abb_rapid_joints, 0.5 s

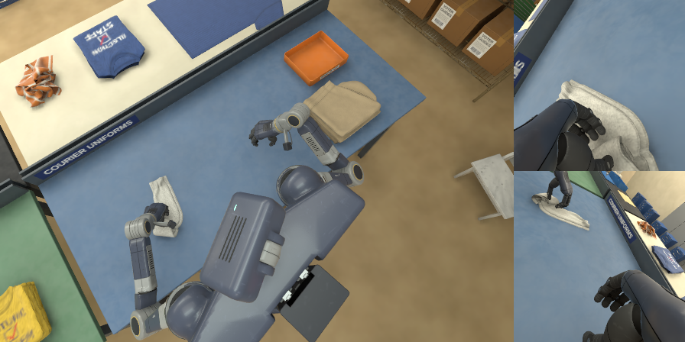R joints 106 55 -71 118 86 -90 -33, 332 -346 973, 0 0 -100, 79 61 0, 44, tips 15 17 124, 21 76 125, 4 76 125, -13 77 122, -28 79 109. L joints 54 45 -82 99 50 -75 -11, 455 146 834, -11 15 -98, -67 72 19, 30, tips 15 -24 124, 21 -69 125, 4 -69 125, -13 -69 122, -28 -71 109. Torso joints 580. Base. Camera 17 27 2016, 23 -24 -94, -74 -67 -1
T_ROB_R: MoveAbsJ [106.1,54.8,-71.0,117.7,85.9,-90.0,-33.0], vmax, fine, tool0;
T_ROB_R: g_MoveTo 43.8;
T_ROB_R: Set_thumb [15.2,17.3,124.5];
T_ROB_R: Set_index [21.2,75.9,125.3];
T_ROB_R: Set_middle [4.1,76.3,125.4];
T_ROB_R: Set_ring [-12.5,76.9,122.1];
T_ROB_R: Set_little [-27.7,78.6,108.9];
T_ROB_L: MoveAbsJ [54.3,45.1,-82.5,98.6,49.7,-75.4,-11.1], vmax, fine, tool0;
T_ROB_L: g_MoveTo 29.6;
T_ROB_L: Set_thumb [14.6,-24.5,124.2];
T_ROB_L: Set_index [20.9,-69.3,125.2];
T_ROB_L: Set_middle [4.3,-68.8,125.2];
T_ROB_L: Set_ring [-12.6,-69.2,121.9];
T_ROB_L: Set_little [-27.6,-71.3,109.0];
Set_torso [580.0];
Set_base [0.0,0.0,0.0];

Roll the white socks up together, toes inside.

T_ROB_R: MoveAbsJ [106.1,54.8,-71.0,117.7,85.8,-89.9,-33.0], vmax, fine, tool0;
T_ROB_R: g_MoveTo 44.0;
T_ROB_R: Set_thumb [15.3,17.1,124.5];
T_ROB_R: Set_middle [4.1,76.2,125.4];
T_ROB_R: Set_ring [-12.5,77.1,122.1];
T_ROB_R: Set_little [-27.6,78.5,108.9];
T_ROB_L: MoveAbsJ [75.5,33.6,-90.3,103.4,52.5,-61.1,-28.3], vmax, fine, tool0;
T_ROB_L: g_MoveTo 28.4;
T_ROB_L: Set_thumb [14.6,-25.5,124.2];
T_ROB_L: Set_index [20.9,-68.3,125.2];
T_ROB_L: Set_middle [4.3,-68.1,125.2];
T_ROB_L: Set_ring [-12.6,-69.2,120.9];
T_ROB_L: Set_little [-27.7,-72.1,109.0];
Set_base [0.1,0.0,0.0];
